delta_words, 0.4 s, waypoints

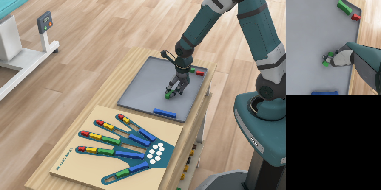R 124 984 1186, -46 80 -38, 61 60 51, 0, tips 48 46 118, 20 45 120, 5 41 64. Base. Camera 1001, 0 64 77, 100 0 0

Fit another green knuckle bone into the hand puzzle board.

R up 3 tipaway 0t498502500i500501500m500499500 B500500500
